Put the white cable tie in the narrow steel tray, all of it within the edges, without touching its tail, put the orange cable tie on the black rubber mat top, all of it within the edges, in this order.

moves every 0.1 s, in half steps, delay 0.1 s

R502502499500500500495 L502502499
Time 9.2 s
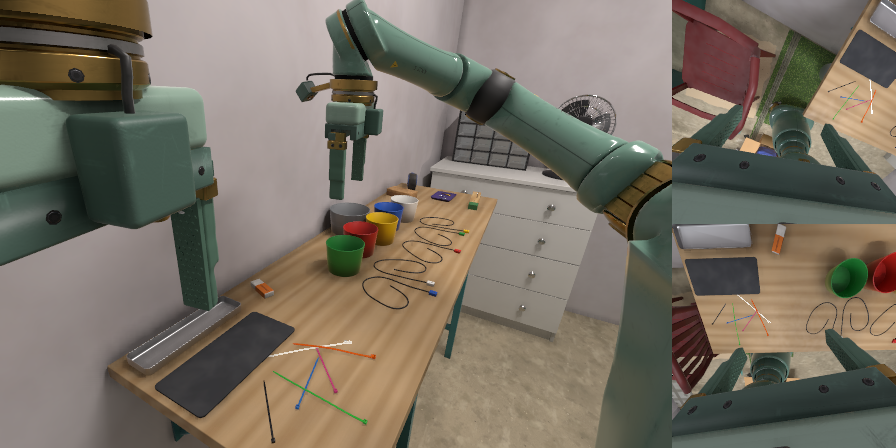C522 R506538385500600500530500595110e570501415 L473534283500600500531500595110e502496219

R501508497500498500500
R501518494500494500486
R504536488500490500500
R505558482500484500482
R503576476500476500500
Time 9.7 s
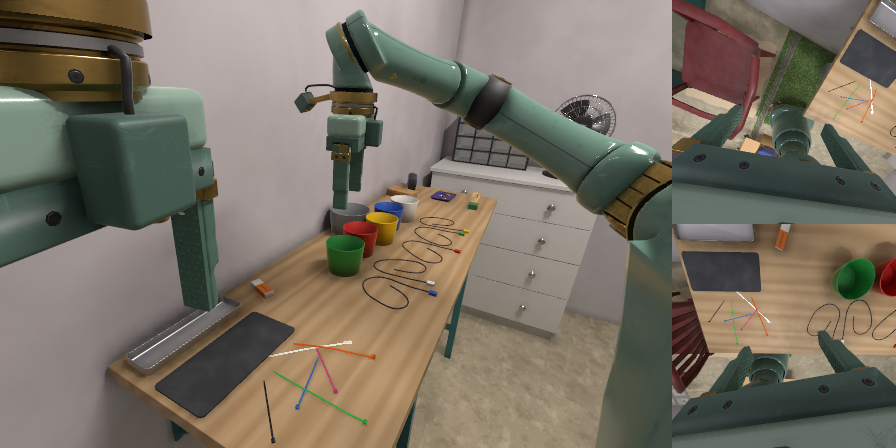C522 R507546382501600500523499597073e569506416 L473534283500600500531500595110e502496218

R505588471500472500481
R506594470498472501500
R506596470498472501481
R506596470500470500500
R505596468501470502486
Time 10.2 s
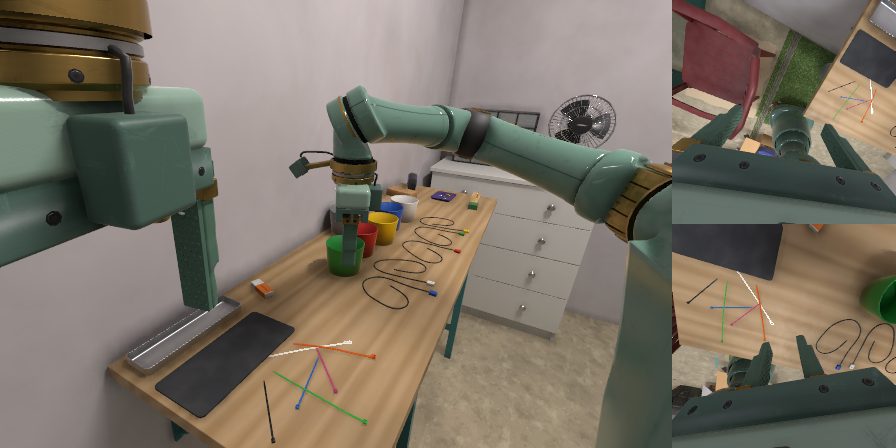C522 R508571374501600500496500600035e565521418 L473534283500600500530500595110e502496218

R505590471499472503500
R505580475498476501496e491560497
R504560481500482500500
R503540486500488500500
R502522492500494500500
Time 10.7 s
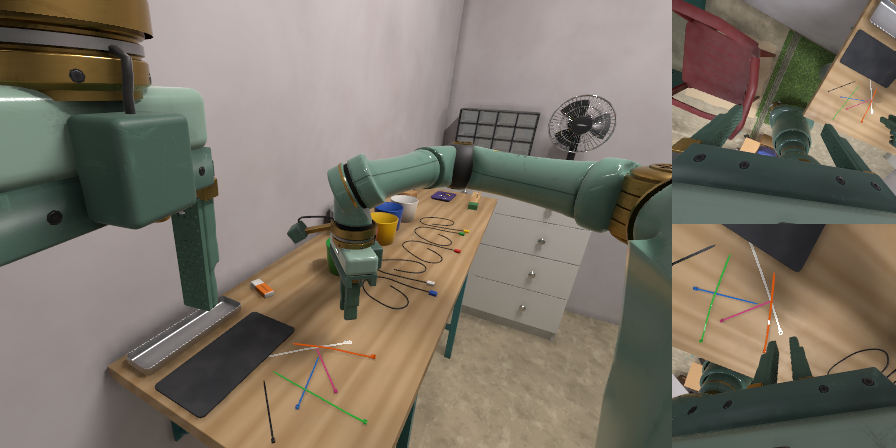C522 R509589368500600500476500597017e562534417 L473534283500600500531500595110e502496218

hold
hold
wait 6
R503502501
hold
hold
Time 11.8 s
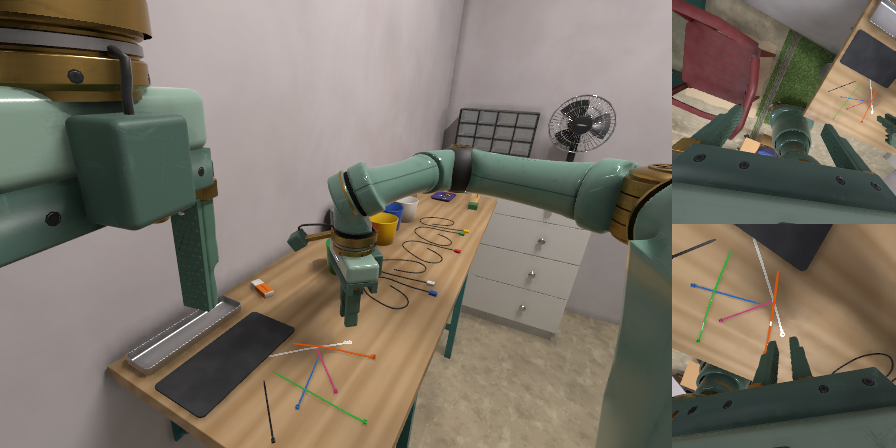C522 R509590368500600500475500597017e562535417 L473534283500600500530500595110e502496218

R502504499
R502508499
R502516499
R502526499
R503536501
R503538501
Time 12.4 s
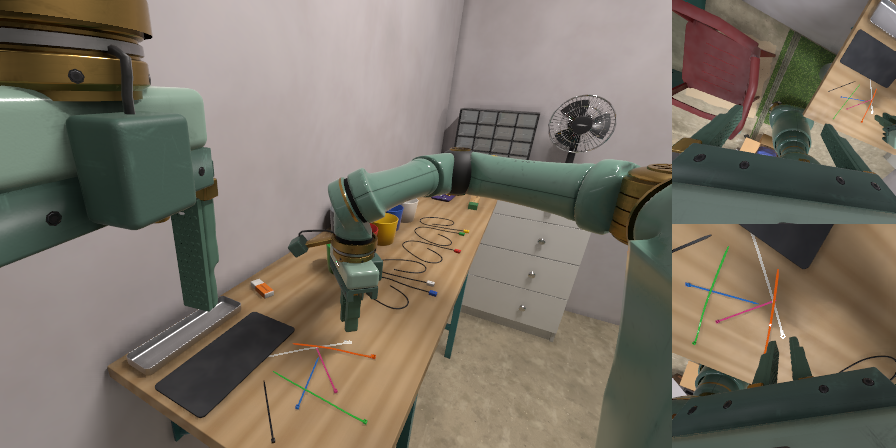C522 R509594368500600500475500597017e562538417 L473534283500600500531500595110e502496218

R502536499
R502528499
R502518499
R502510499
hold
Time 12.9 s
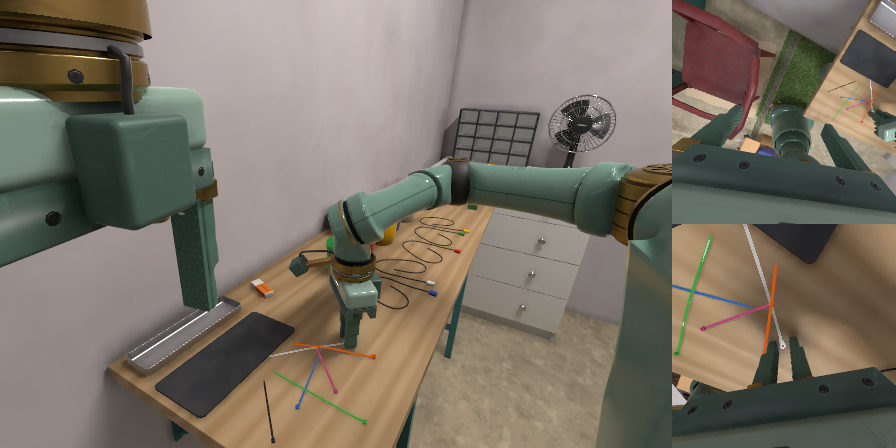C522 R509601368500600500475500597017e562542417 L473534283500600500530500595110e502496218

hold
R500502500500500500483
hold
hold
hold
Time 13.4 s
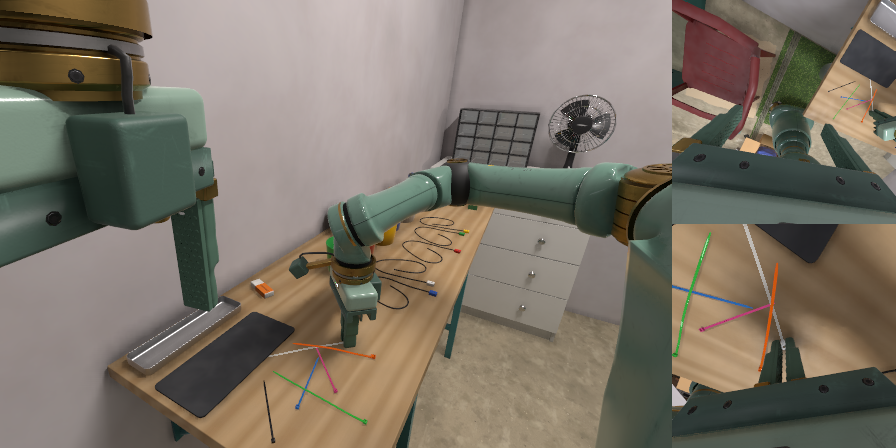C522 R509602367500600500475500597007e562542417 L473534283500600500530500595110e502496218

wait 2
R504496499
R508486502502500496500
R515470505504500488500
R523458506505500482500
R532446508506500477500
R537436509507500471500
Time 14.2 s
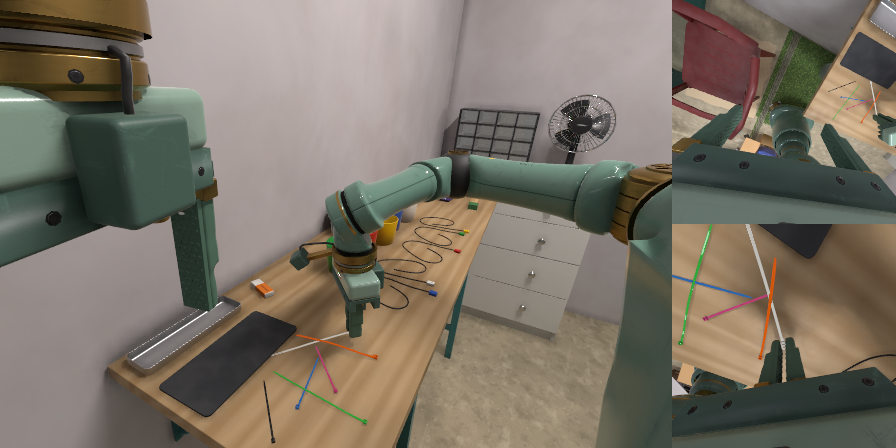C522 R513594369510600503475499597007e561533416 L473534283500600500530500595110e502496218

R540432510510500467500
R537434509510500467500
R534440509507500471500
R532448508508500476500
R523464506505500482500
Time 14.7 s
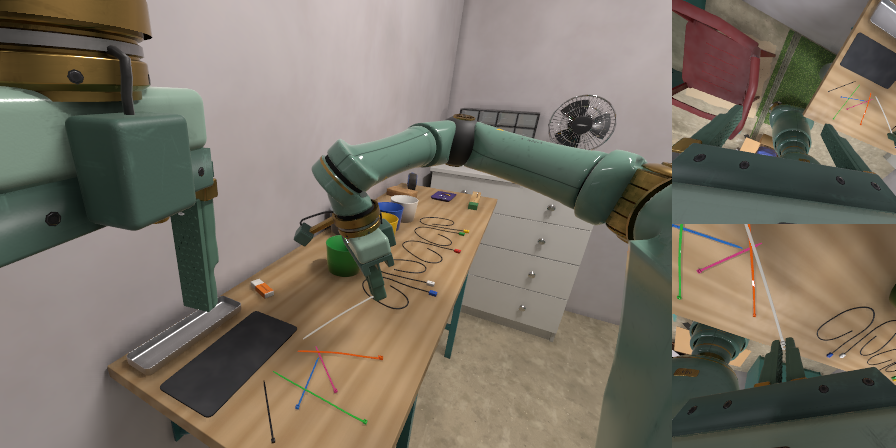C522 R523576371535593510475499597007e558517413 L473534283500600500530500595110e502496218

R514478503504500488500
hold
R503498501
hold
hold
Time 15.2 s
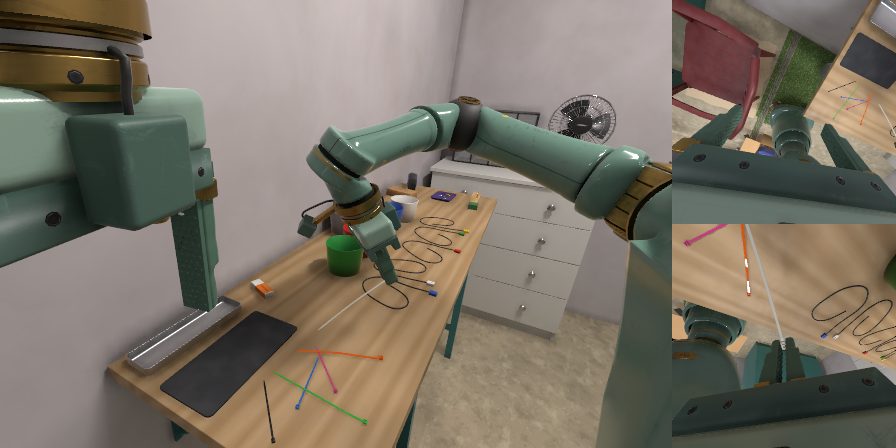C522 R525572372542590512475498597007e558513411 L473534283500600500531500595110e502496218

hold
hold
hold
hold
hold
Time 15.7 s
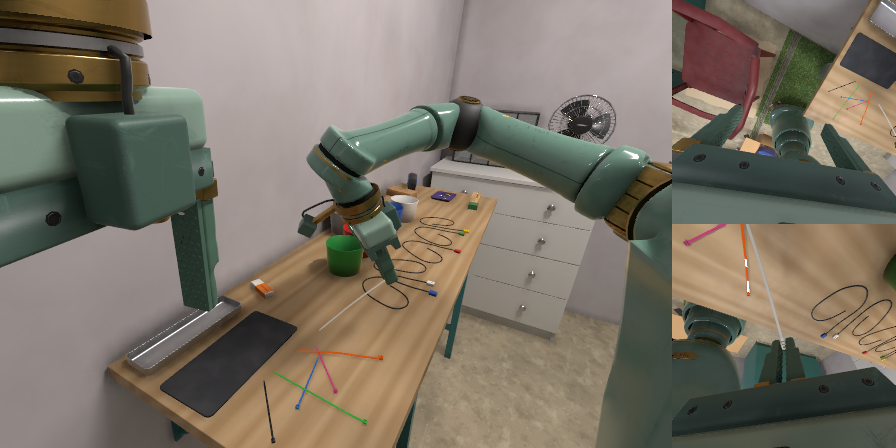C522 R525572372542590512475498597007e558513411 L473534283500600500530500595110e502496218

hold
hold
R491504501499498503500
R479506502501494504500
R463508505501486509500
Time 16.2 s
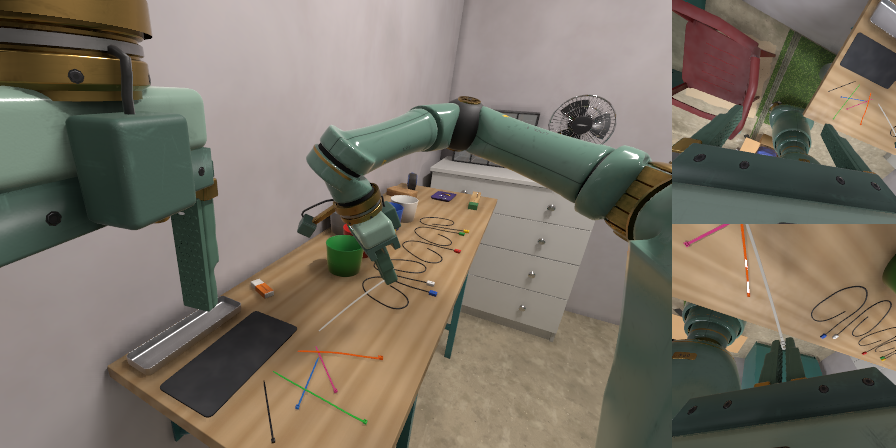C522 R524572372541590513474498597007e557514411 L473534283500600500530500595110e502496218

R443512509500480514500e482524490
R428516511499476517500e474536486
R418518513502474521500e472540483
R414518516502472521500e475544483
R414516516501470523500
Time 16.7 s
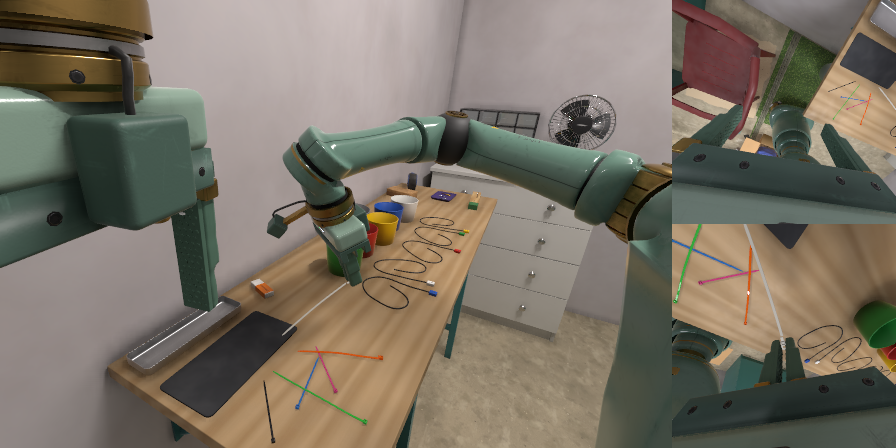C522 R508575375527594519458494590007e552520407 L473534283500600500530500595110e502496218

R414518516501470523500
R413518514501472523500
R415518513501472523500
R413518514501472523500
R414518516503472522500
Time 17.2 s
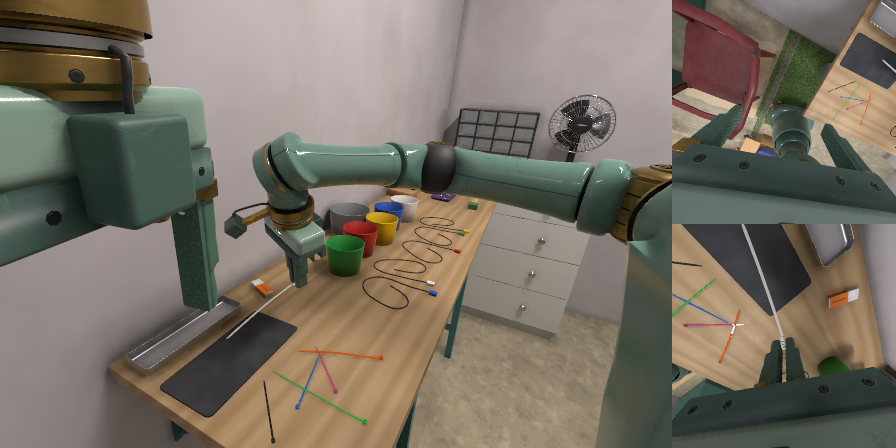C522 R482580379501597523436483575007e545536401 L473534283500600500530500595110e502496218

R414518516503470522500
R413518514501470523500
R415516513501472523500
R422514513502474521500
R434512512500478519500
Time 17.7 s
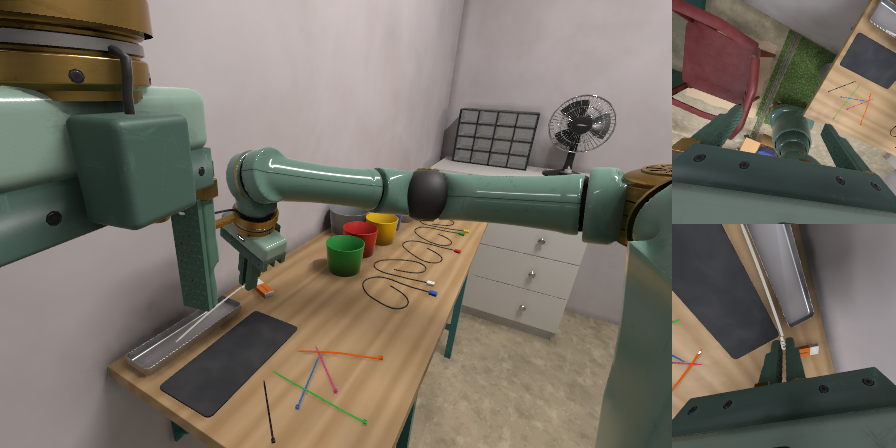C522 R459584383478595521423470556007e540543392 L473534283500600500530500595110e502496219

R452510507501484516500
R472506504502490511500
R487502502
R496500501499498503500
hold
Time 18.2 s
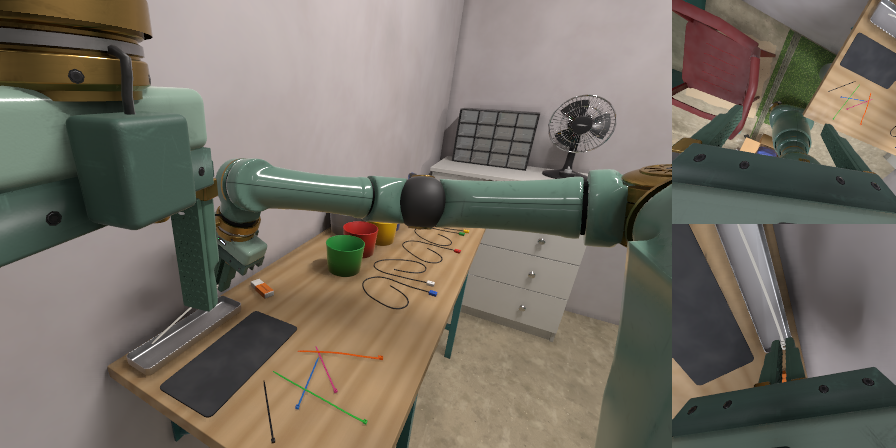C522 R450586384468593518420463547007e538544389 L473534283500600500531500595110e502496218

hold
hold
hold
hold
hold
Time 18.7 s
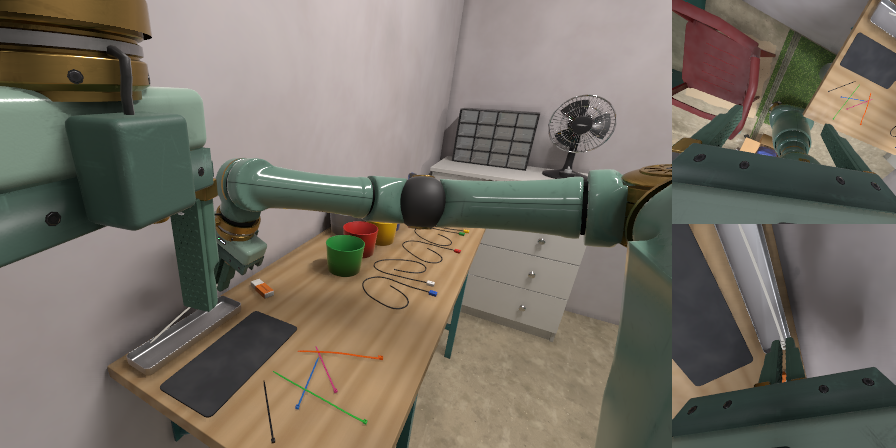C522 R450586385467593518420463547007e539544390 L473534283500600500530500595110e502496218

hold
hold
hold
R502508499
R500516500
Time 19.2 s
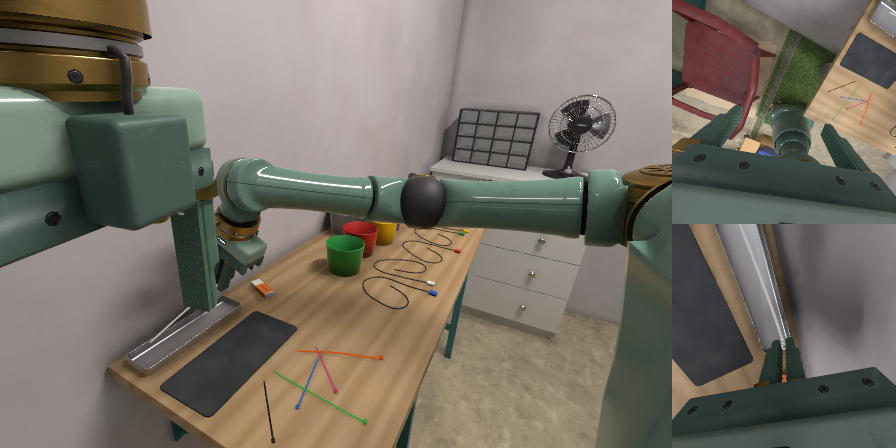C522 R450586385467593518420463547007e539545390 L473534283500600500530500595110e502496218

R500528500
R500540500
R500544500
R498540501
R500530500
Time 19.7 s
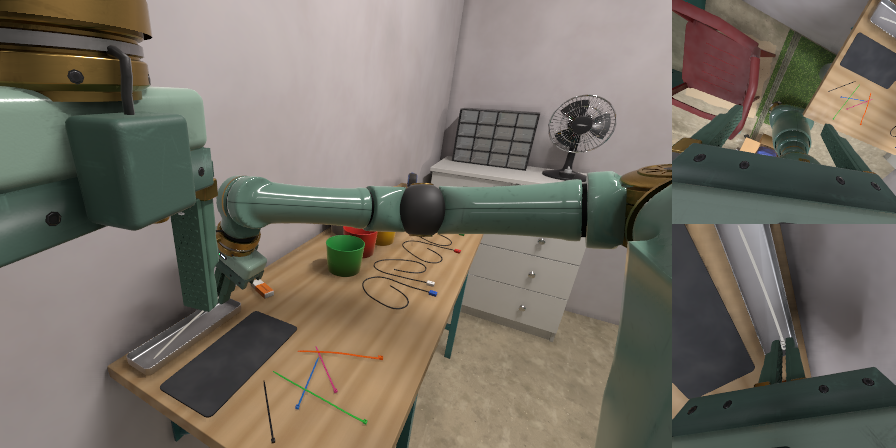C522 R450595385467593518420463547007e539549388 L473534283500600500530500595110e502496218

R500520500
R500510500
R502506499500500500510
R502504499500500500508
hold
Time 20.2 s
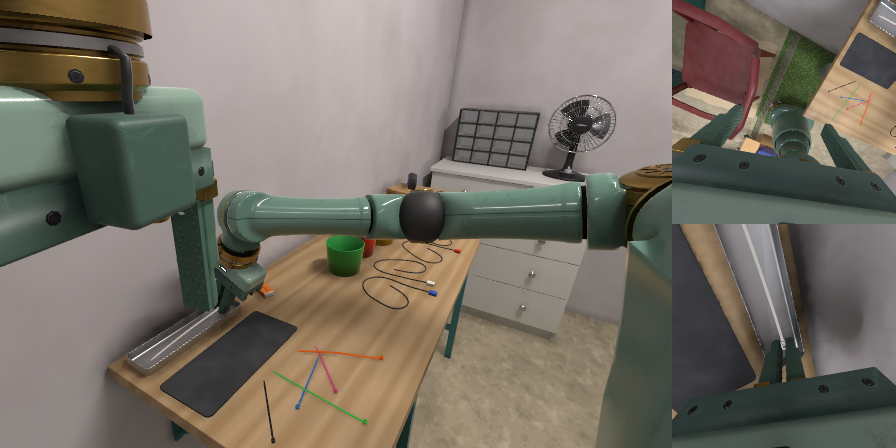C522 R449599385467593518420463547017e539550388 L473534283500600500531500595110e502496218

hold
hold
hold
hold
hold
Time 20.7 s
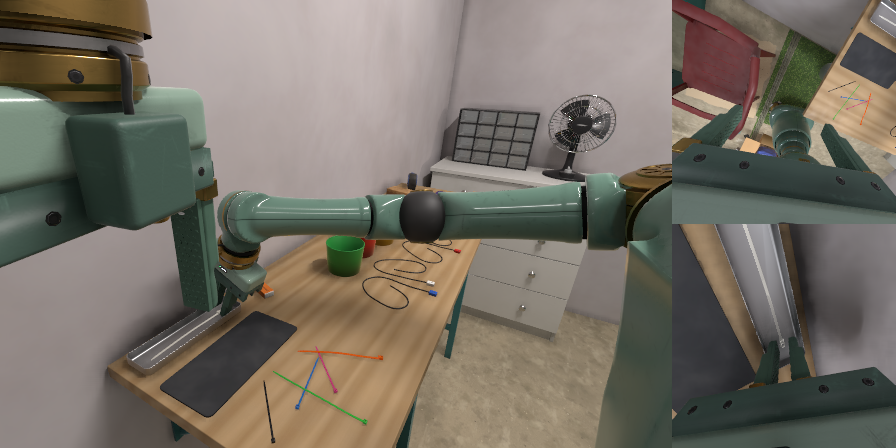C522 R449599385467593518420463547015e539550388 L473534283500600500531500595110e502496218

hold
R502492499
R506482498
R514470496500504500500
R523462492497506499500
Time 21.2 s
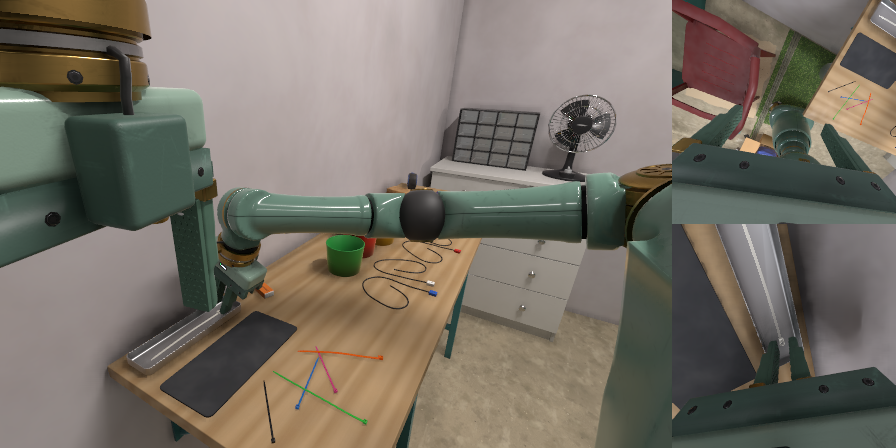C522 R450596384467593518420463547015e540549390 L473534283500600500530500595110e502496218

R536466486496514498500
R550476481492520496503
R562488478491528494500
R571498477490532492500
R574504475490532492500
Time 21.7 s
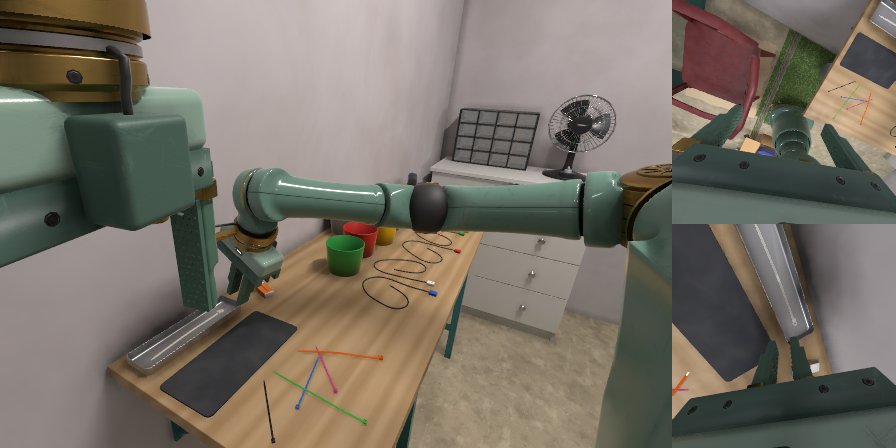C522 R463589380473594518430468563018e545549398 L473534283500600500530500595110e502496218

R576504474488534493500
R576504474487534492500
R574504475489534490503
R573504473489534490500
R573504473488534493500
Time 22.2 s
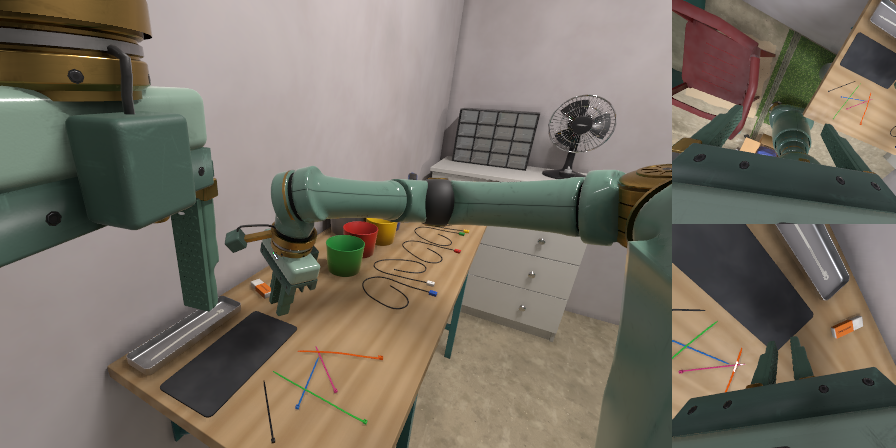C522 R483590373483597515451478585021e551547406 L473534283500600500530500595110e502496218

R574504475488534493500
R576504474487534492500
R574502475487532492500
R576502474487532492503
R576504474489534490500
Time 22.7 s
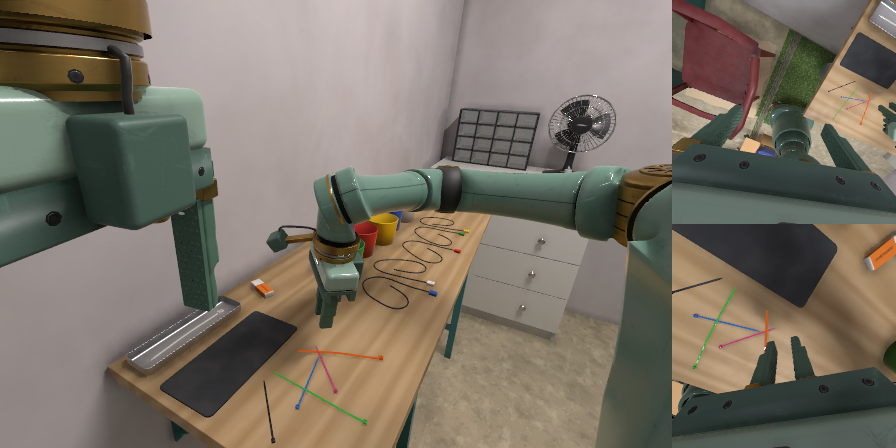C522 R502590366492599509478490597021e558543413 L473534283500600500530500595110e502496218

R573504473490534492500
R566502476490530492500
R557502482491526494500
R543504486492518496500
R527504490495512496500
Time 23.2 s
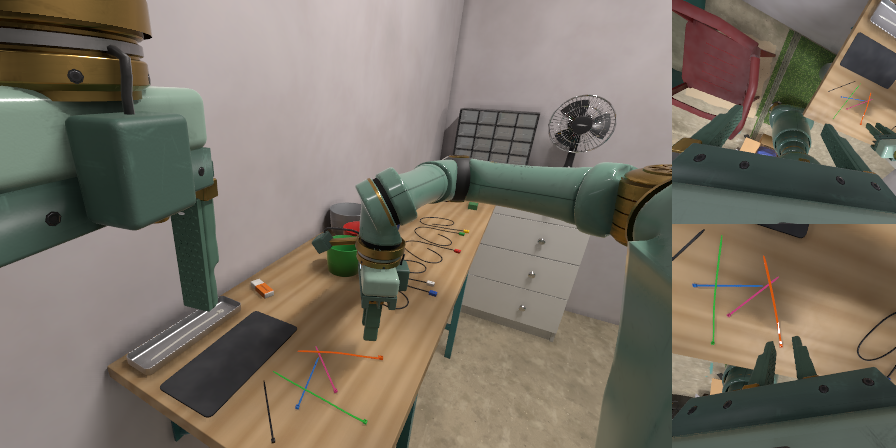C522 R519590360499600502505498600024e564539418 L473534283500600500530500595110e502496218

R511502495
hold
hold
hold
R502502499
hold
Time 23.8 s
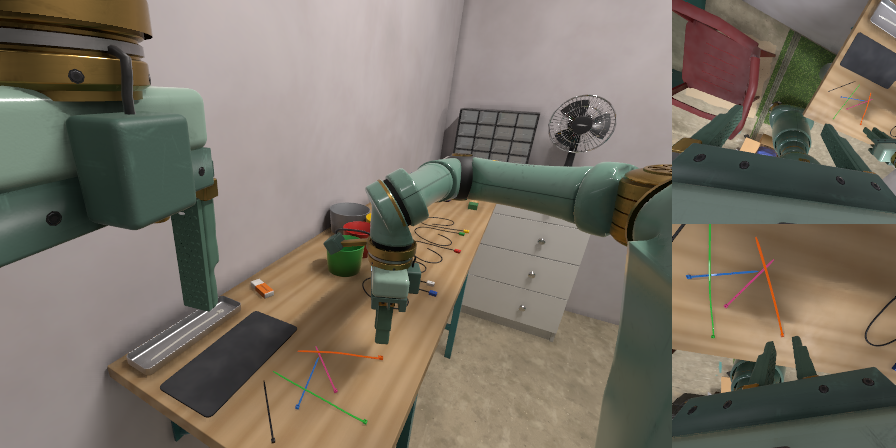C522 R522590359500600500509500600024e564539418 L473534283500600500531500595110e502496218

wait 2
R502506499
R502514499
R503526498500502500500
R503536498
R504540495
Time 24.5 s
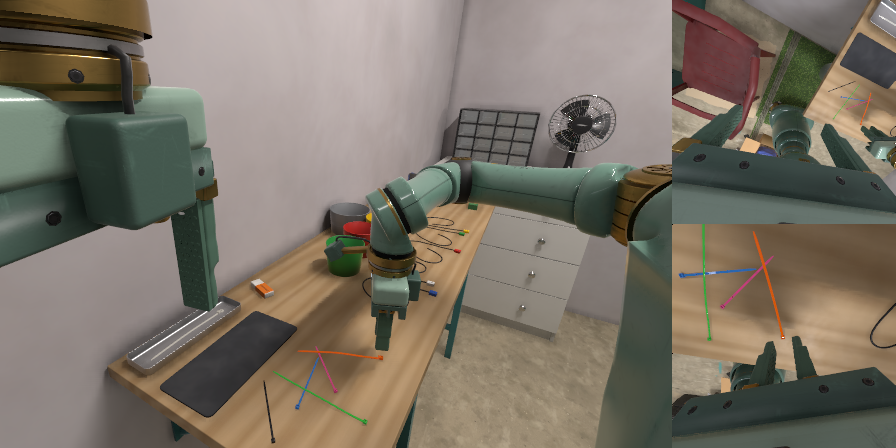C522 R522595359500600500510500600024e564542418 L473534283500600500531500595110e502496218

R502538496
R502528499
R503518501500502500500e504518499
R502510499
R502506499
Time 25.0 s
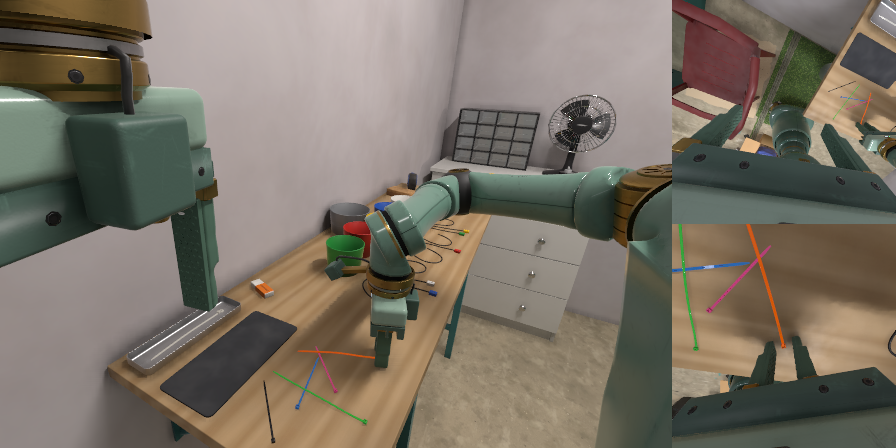C522 R522601358501600500511500599024e565547417 L473534283500600500531500595110e502496218

hold
hold
R500502500500500500476
hold
hold
hold
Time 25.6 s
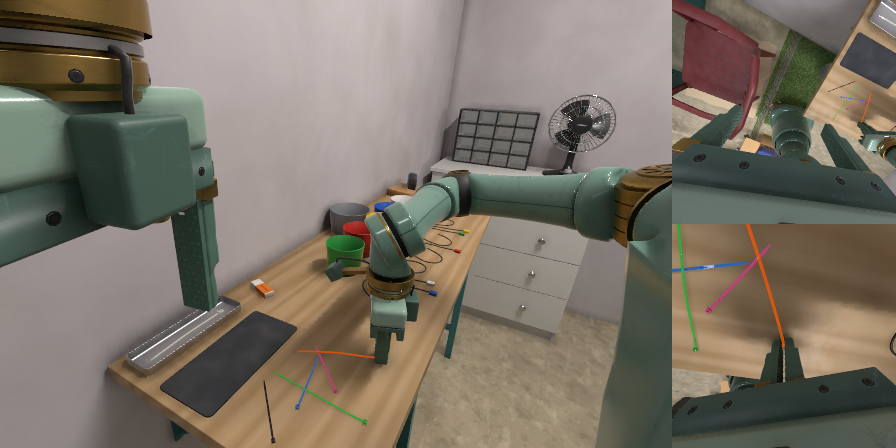C522 R522601358500600500511500599005e565547417 L473534283500600500530500595110e502496218

R502502499
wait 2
R502494499
R502482499
R498464501
R494452502500496500500
R483452504500490500500
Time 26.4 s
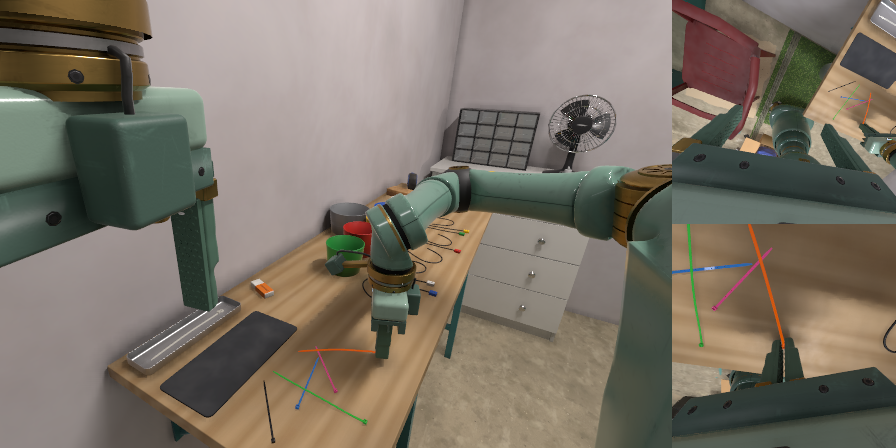C522 R522596359500600500510500599005e564542418 L473534283500600500530500595110e502496218

R471460507500482500500
R456476512500474500500
R444492517500468500500
R437500517501466502500
R437504517501464502500
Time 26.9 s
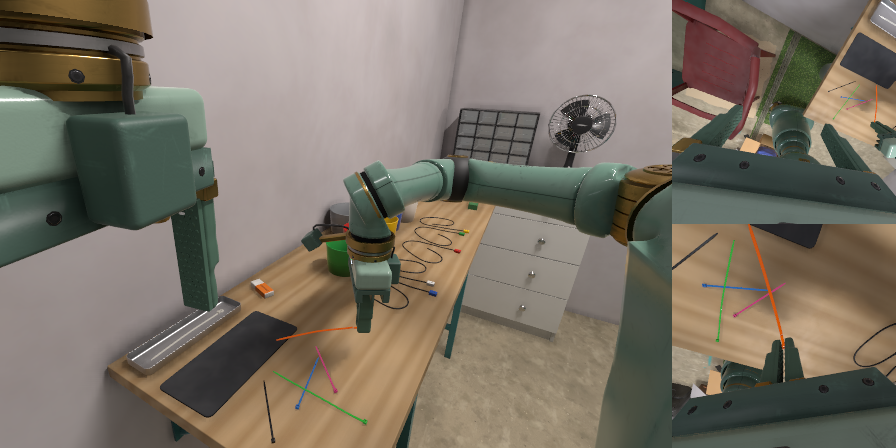C522 R511588362501600500488500599005e559540414 L473534283500600500530500595110e502496219

R437504517501464502500
R437504517499464503500e475522473
R436502518499464503500e473522470
R436504518501464502500
R436504518501464502500
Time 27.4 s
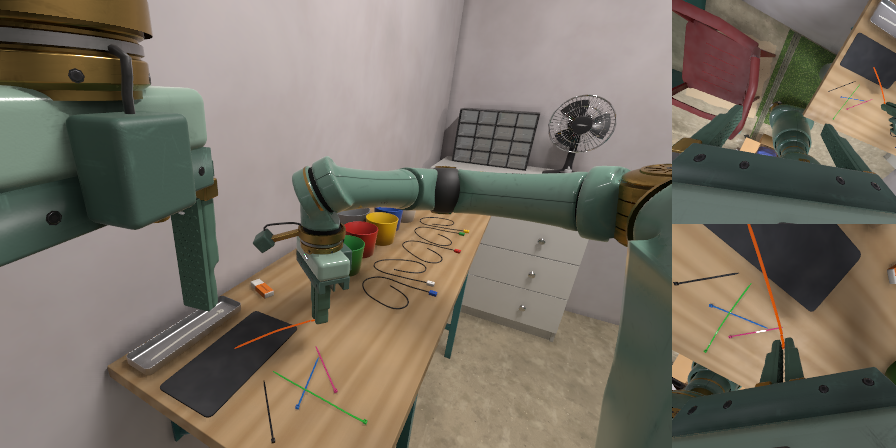C522 R493588367501600499455501590005e551545407 L473534283500600500531500595110e502496218

R437504517502464503500
R443504516502466503500
R451502513501472502500
R465502509501480502500
R480502506501488502500
